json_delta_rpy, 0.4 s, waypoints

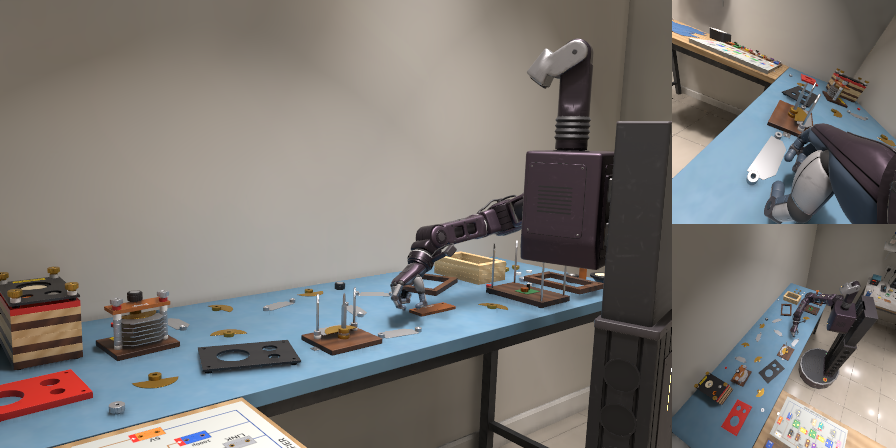R 374 61 42, -30 18 -94, 40 92 5, 16, tips 14 19 90, 14 59 92, 5 36 62, -9 34 55, -18 32 51. Base. Camera -372 1250 455, 63 -76 -15, -77 -64 1

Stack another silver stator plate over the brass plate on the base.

{"arm": {"position": {"x": -27.7, "y": 11.9, "z": -39.0}, "thumb": {"thumb_x": -0.3, "thumb_y": -0.3, "thumb_z": 0.5}, "index": {"index_x": -0.5, "index_y": 0.4, "index_z": 0.2}, "middle": {"middle_x": 0.0, "middle_y": 0.7, "middle_z": 0.3}, "ring": {"ring_x": -0.1, "ring_y": 0.0, "ring_z": 0.1}, "little": {"little_x": 0.4, "little_y": -0.2, "little_z": 0.0}}, "base": {"forward": -0.1, "left": -0.2, "turn_left": 0.0}}
